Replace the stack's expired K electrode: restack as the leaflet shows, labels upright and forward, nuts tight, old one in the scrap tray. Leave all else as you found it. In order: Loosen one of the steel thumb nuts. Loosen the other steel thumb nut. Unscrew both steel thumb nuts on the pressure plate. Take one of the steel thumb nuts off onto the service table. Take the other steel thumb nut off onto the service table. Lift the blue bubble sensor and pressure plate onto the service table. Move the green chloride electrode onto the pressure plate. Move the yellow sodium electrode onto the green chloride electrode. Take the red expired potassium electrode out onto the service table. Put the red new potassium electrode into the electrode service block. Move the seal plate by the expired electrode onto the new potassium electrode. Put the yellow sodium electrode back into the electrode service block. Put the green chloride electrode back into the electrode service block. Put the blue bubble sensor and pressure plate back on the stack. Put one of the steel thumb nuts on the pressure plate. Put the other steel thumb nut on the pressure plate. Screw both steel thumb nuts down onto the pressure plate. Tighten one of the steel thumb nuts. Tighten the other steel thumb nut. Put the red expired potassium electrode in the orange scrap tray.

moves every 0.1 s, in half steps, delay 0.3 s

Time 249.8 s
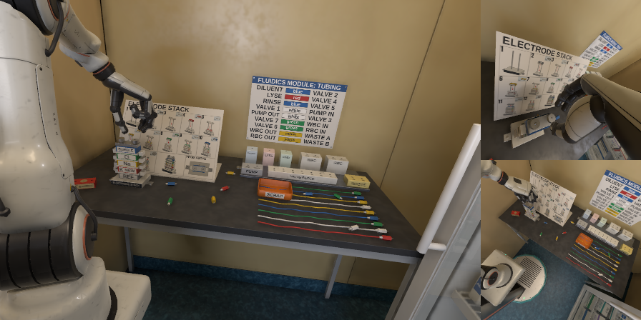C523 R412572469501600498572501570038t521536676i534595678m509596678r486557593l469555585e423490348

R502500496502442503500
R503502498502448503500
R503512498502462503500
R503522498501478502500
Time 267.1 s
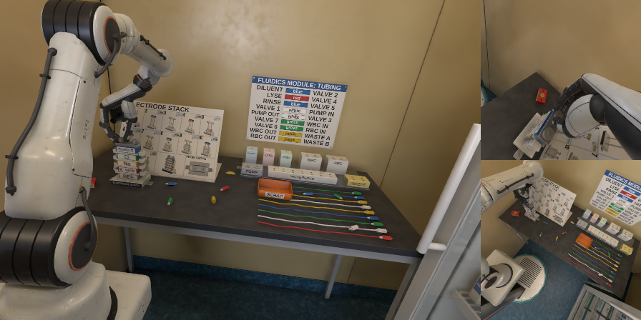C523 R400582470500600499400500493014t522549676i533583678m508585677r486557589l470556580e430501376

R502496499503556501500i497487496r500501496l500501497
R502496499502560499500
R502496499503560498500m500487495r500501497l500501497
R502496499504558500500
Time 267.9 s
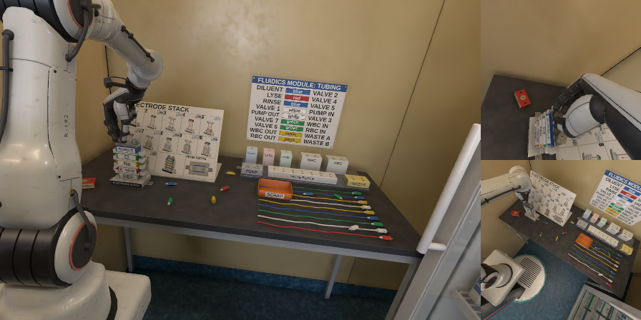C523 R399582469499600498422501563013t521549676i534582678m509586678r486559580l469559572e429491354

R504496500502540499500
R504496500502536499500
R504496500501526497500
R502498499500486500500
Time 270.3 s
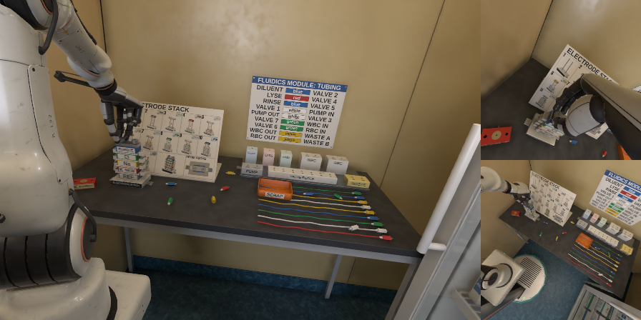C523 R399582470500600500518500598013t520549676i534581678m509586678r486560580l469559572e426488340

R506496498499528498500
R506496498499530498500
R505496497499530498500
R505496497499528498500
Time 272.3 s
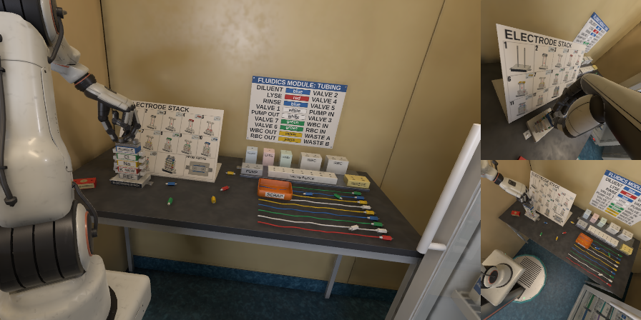C523 R399582470501600500590499544013t521549676i534581678m508585678r486560580l469559572e415494360

hold
R502498499500500500500
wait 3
R502498496t506525491
R504498495498500501500t503512496i499494498m500494497l499500500
R506498494497500499500t500499500i499500500m500500501r501500500
Ri500501500m500501500
R504498495t500499500i500502500m500502500
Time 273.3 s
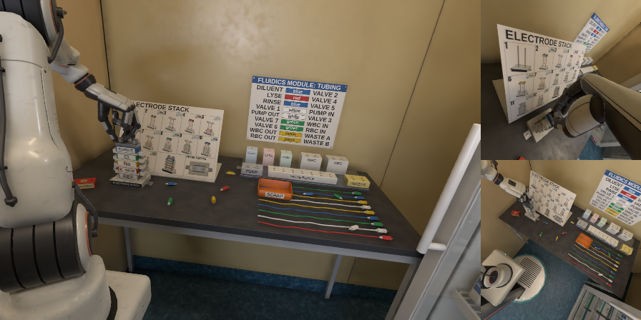C523 R399582470501600501590499544013t521549676i534581678m508585678r486560580l469559572e415494359

R504496495498502501500t500499500i500502500m500502500
R502490496t500498500i500503500m500503500r499500500l501500500
R503474498500500500500t500492500i500512499m500508500r499497504l502498503
R502460499500496500500t500491500i500513499m500508500r499497509l502496505
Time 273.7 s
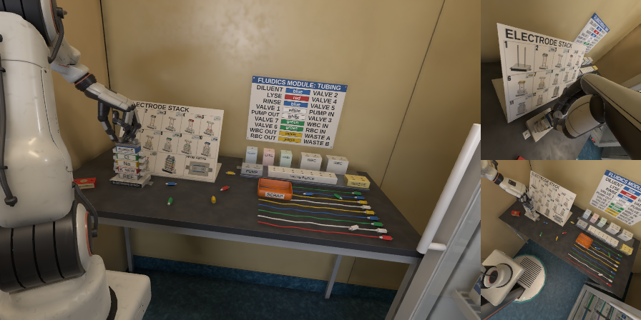C523 R399582470501600500590499544017t521546677i534583679m508586678r487560580l468559572e415494360

R501464497500482500500t500494500i500508500r500500507l501499506
R502480496500468500500r500500504l501499504
R502490496501458502500r500500503
R503494498501448502500r500500503l500500502
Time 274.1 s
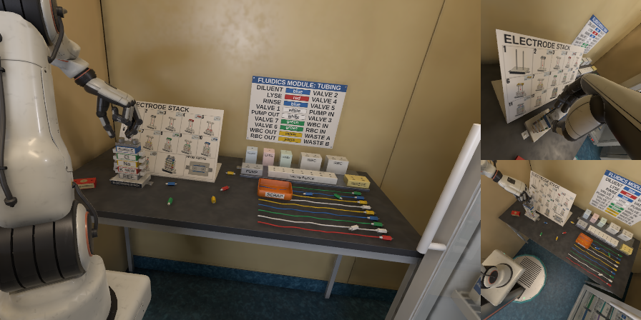C523 R399577470501600499589500545034t521539677i534594678m508594678r486558584l469557575e415494359

R503494498501442502500m501500500r500500503l500500502
R502494496501442502500r500500503l500500502
R502492496501444502500l501500502
R503494498503444501500r500499502l501500502
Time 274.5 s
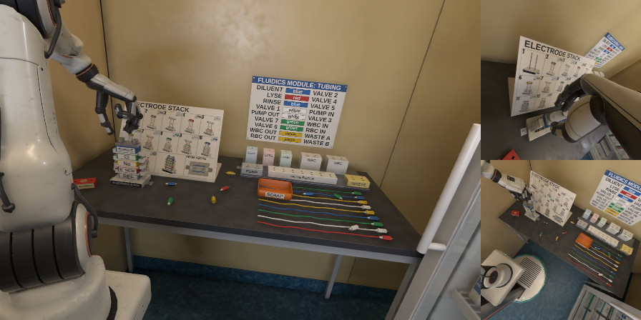C523 R399574470501600499572500569038t521537677i534596678m508596678r486558590l469556580e420491351

R503494498503446501500l501500503
R502496496501454502500
R502508499502466503500
R502520499502480503500
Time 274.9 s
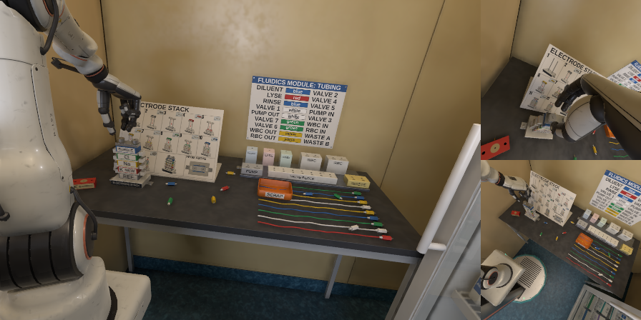C523 R399574470502600498536501593038t521537677i534596678m509596678r486558593l470556582e425489342

R503518498
R503504498501498502500
hold
hold
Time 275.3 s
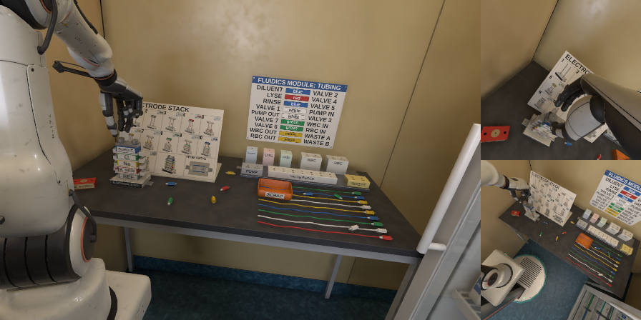C523 R399576470501600499510501600038t521537677i534596678m509596678r486557594l470556584e426488339

R499510498t500503500i500497500m500496500
R499522498501500502500t500505500i500494500m500494500
R501524497t500505500i500494500m500494500
R501518497501502502500t500505500i500494500m500494500
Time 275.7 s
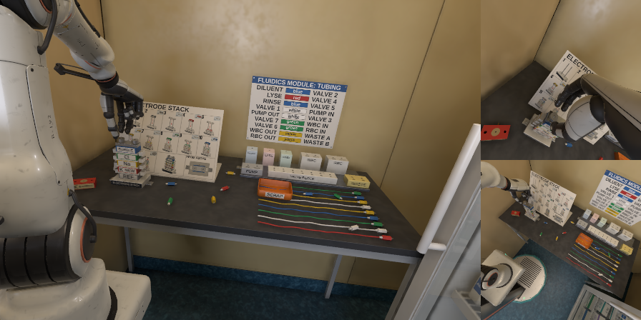C523 R399576470501600499509501600038t521537677i534596678m509596678r486557594l470556584e426488339

R501510497t500504500i500494500m500494500
R502504499t500504500i500494500m500494500
R502500499t500504500i500494500m500499500
Rt500505500i500494500m500500499
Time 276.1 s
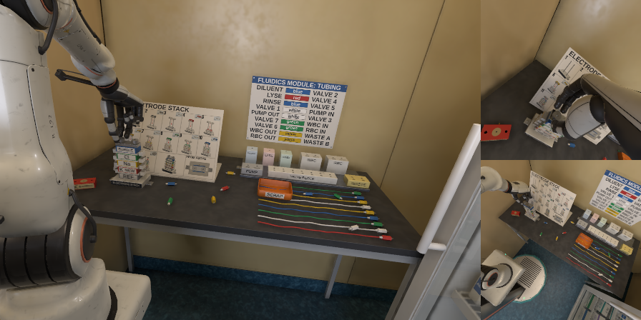C523 R399581470500600500509500600025t521543677i534589678m509589678r486557594l470556584e426488340

Rt500505499i499497499m499495498
Rt501514495i498493497m499489496r500501497l500500497
Rt502524491i497488495m499485494r500500496l501500496
R503498498500502500500t503526491i497486495m499485494r500500496l501501496
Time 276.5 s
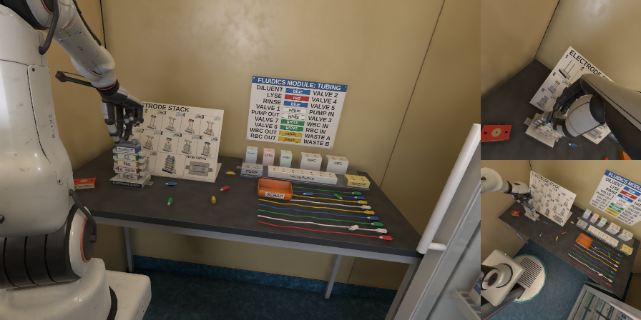C523 R399582470500600500510500600017t521546677i534583679m509586679r486557594l470556584e426488340

R503498498500510500500r500500496l501501496
R503498498500522500500t502522493i498489496m499487495r500500496
R502500496500536500500t502525491i498488495m499486494r500501496l500501497
R502500496499546498500r500501496l500501497
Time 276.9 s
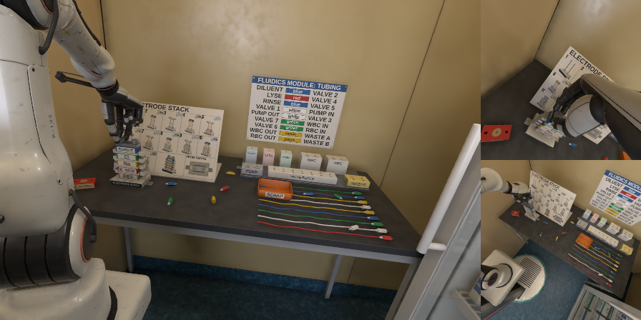C523 R399582470500600500510500599014t522548676i534582678m509584678r486557590l470556581e426488340

R502498496499554498500t503522492i498490496m500486494r500501496l500501497
R502498499500558500500t505524492i497488496m500485494r499501496l500501497
R502498499499558498500m500485493l500501497
R502498499497556499500r499502498l500501498
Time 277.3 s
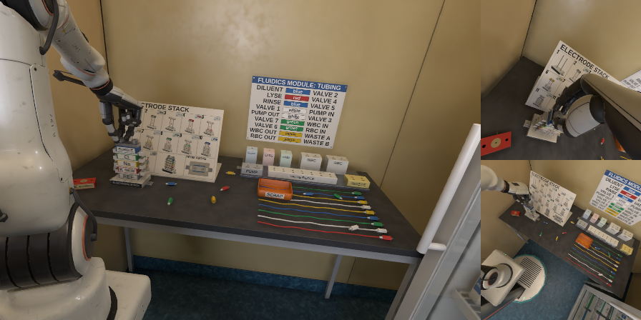C523 R399582470500600500534500594012t520549676i534581678m508584678r486558585l470558576e425489342

R503500498497556499500
R503500498497556499500
R503500498497556499500t507524491r500502499
R502500496497556499500
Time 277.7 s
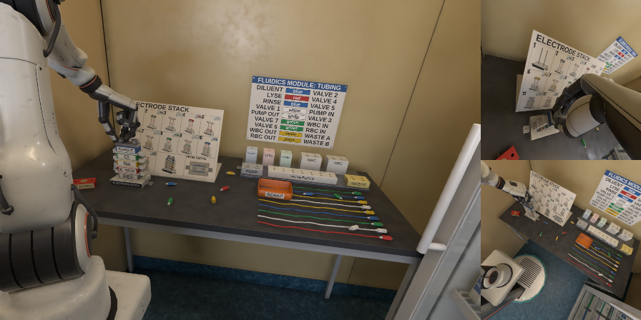C523 R399582470500600500570500571012t518549676i534581678m509584678r486559581l469559573e420491351

R502500496497558499500
R504500495497558499500t508524492
R504500495498558501500
R504500495498556501500
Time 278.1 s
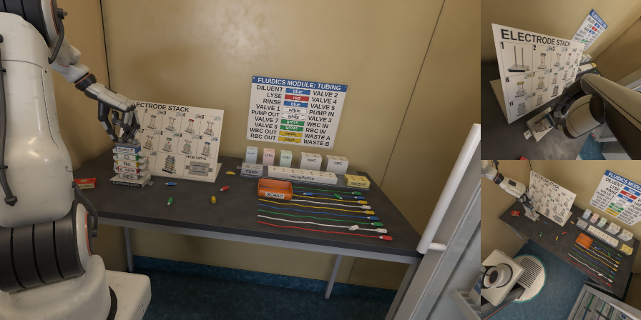C523 R399582470500600500593500536012t518549676i534581678m509584678r486561580l469559572e414495362

R504500495497550499500
R504500495497544499500t511525492
R503500493498526501500
Rt515525492
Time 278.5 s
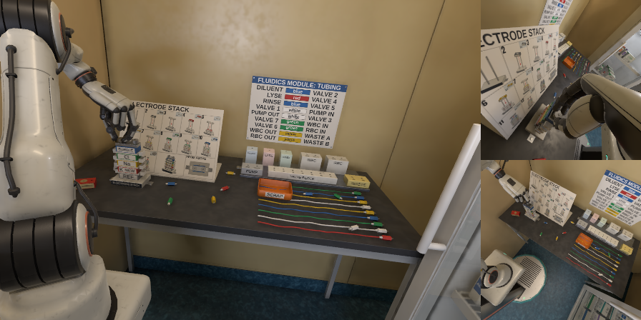C523 R399582470500600501600500494012t517549675i534580677m509584678r486561580l469559572e409502373

R502500492498502501500t517525491
hold
R501498497500500500500
Rt518525491
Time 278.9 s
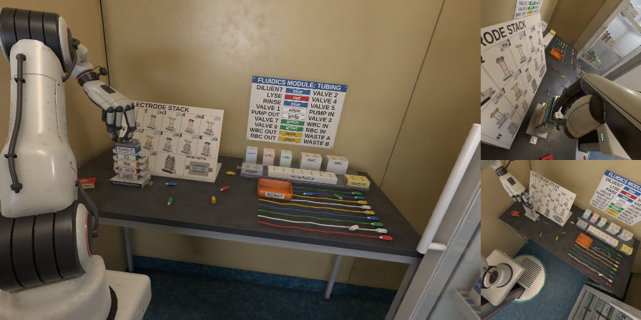C523 R399582470500600500597500474011t514549675i534579677m509584678r486561580l469559572e407506379

R502498496
hold
R502498499500500500500t518525491i496489495m499483492
hold
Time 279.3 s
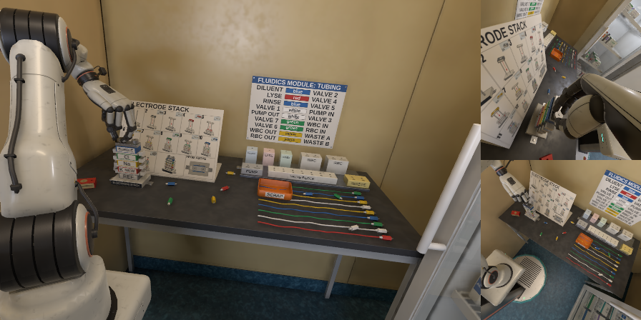C523 R399582471501600500597500475012t516549675i534579677m509585678r486561580l469559572e407506379

hold
Rt519525491
R502498496t516524492i497489496
R504498495500504500500t509511497i498495498m499492497
R503500493498506501500t499500500i500501500m500500501
R504498491t500499500m500501500
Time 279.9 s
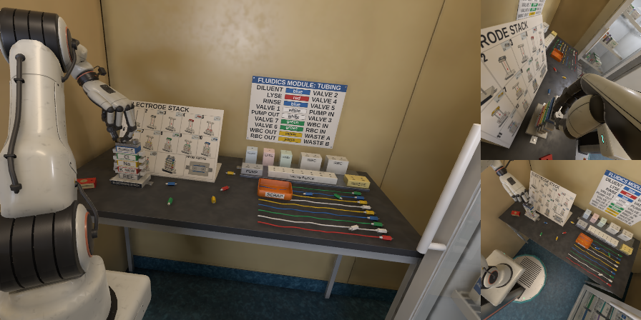C523 R399582471501600500597500476012t516549675i534580677m509585678r486561580l469559572e407506379

R502496492t501499500i500502500m500502500r501500500l499500500
R501480494t502499500i500501500m500503500
R502454496500502500500t501498500i499502500m500504500
R501438497500492500500t503491500i499511499m500508499r499498505l502498505
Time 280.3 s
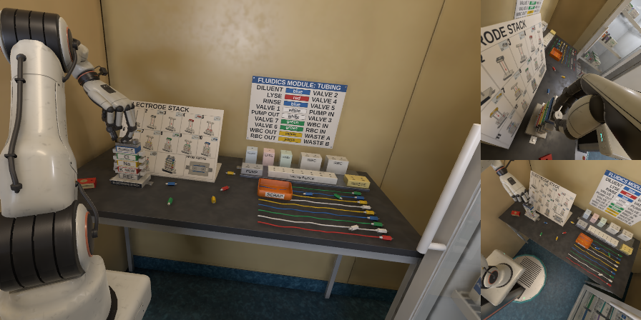C523 R399581470500600500597500474016t515546676i534583678m509586679r486561580l469559572e407506379

R500442496500478500500t504486501i500516500m500512499l501499505
R497460495500462500500t504483501i500519501m500515500r500496506l502496506
R496484493500450500500t502483501i500518501m500516500r500498507l502497505
R493498493503442501500t501486500i500515500m500514500r500499507l501498504
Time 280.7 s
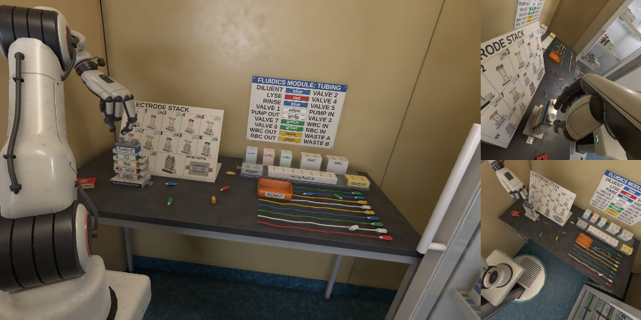C523 R399572470500600500598500478030t517541676i533590677m509593678r486560583l469558575e407505378

R491500494503438501500
R492500491503438501500t501496500r500500503l500500502
R493500493503438501500r500500502l500500502
R493500493504438502500
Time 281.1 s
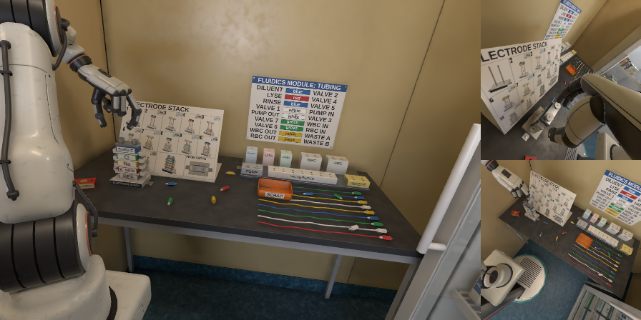C523 R397569469500600499599500517071t520521677i534613678m509613678r486557591l470555581e410498368

R493500493504438502500l500501502
R494500490506438501500
R495500492506438501500
R495500492503438501500l501500500
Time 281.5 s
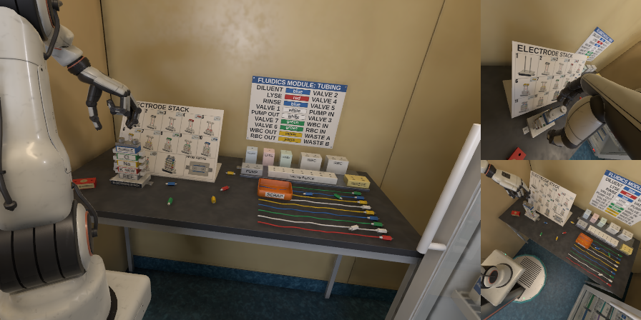C523 R395570468500600499580501559076t521518677i534615678m509615678r486557593l469555584e417492354

R492502491503438501500
R484506486504438502500
R474510481504438502500
R458518472506440501500
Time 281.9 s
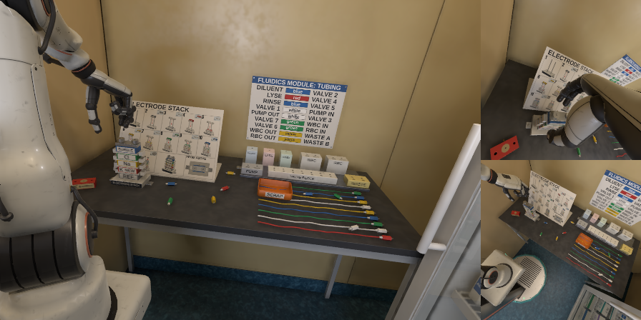C523 R394571467500600500545500589076t521518677i534615678m509615678r486557594l470555585e423489342

R440526462506440501500
R431538458504444502500
R430550457504450502500
R441570464502460503500
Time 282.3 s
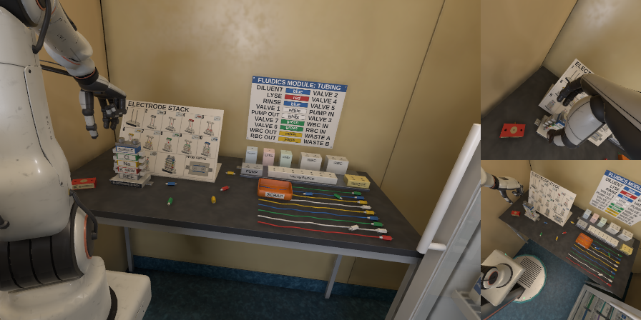C523 R386574462500600502499498600076t521518677i534615678m509615678r486557594l470555585e427488334

R458588472502472503500
R479598485500486504500
R492604491
R498596497
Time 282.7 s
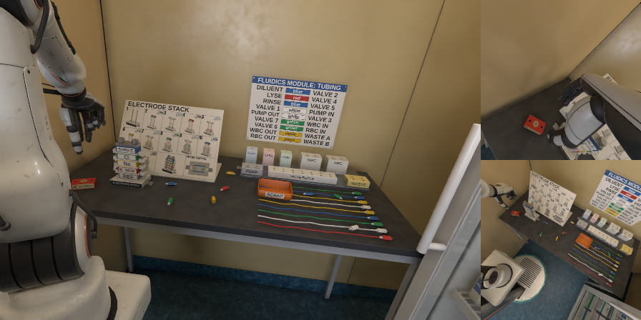C523 R372587454500600504466496594076t521518677i534615678m509615678r486557594l470555585e428488333

R501576497499500503500
R503546498
R503518498
hold
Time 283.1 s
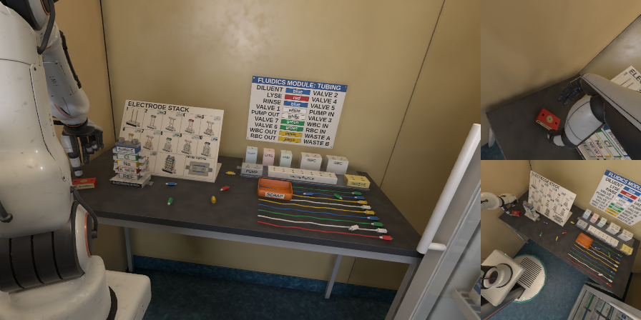C523 R370607453499600504462496592076t521518677i534615678m509615678r486557594l470555585e424489341

hold
R502500499
R497510499500504500500
R497522499500506500500
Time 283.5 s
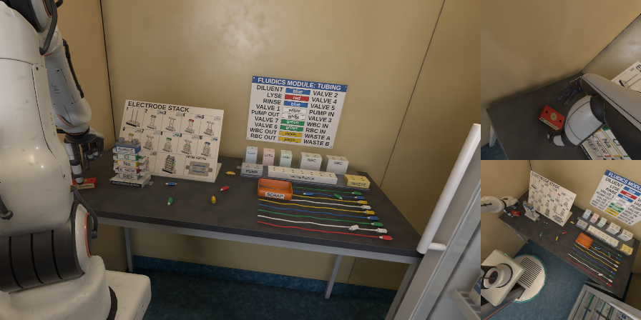C523 R370611453498600504462496592076t521518677i534615678m509615678r486557594l470555585e423489344

R497528499
R500528500
R502526499
R503524498
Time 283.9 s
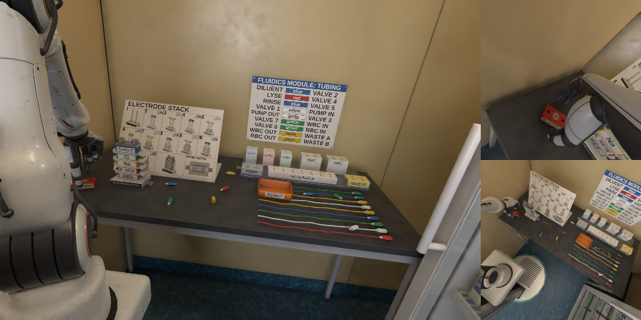C523 R369615453498600504464496593076t521518677i534615678m509615678r486557594l470555585e422489346

R503514498
hold
hold
hold
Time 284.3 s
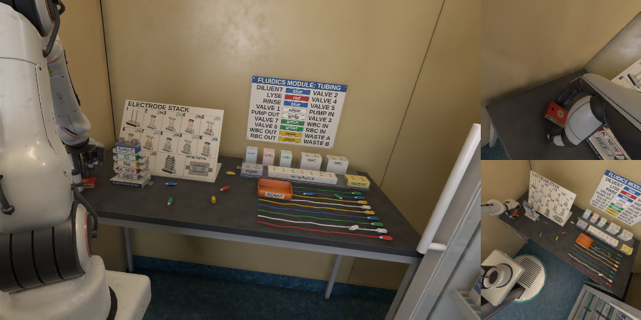C523 R369621453498600504464496593076t521518677i534615678m509615678r486557594l470555585e420490350

Rt503521500i497494501m496492501
R502498499t502519501i498494501m495494502
Rt502518500i499494501m497494502
Rt501515499i500494501m499493501
Rt501511499i499494501m500492500
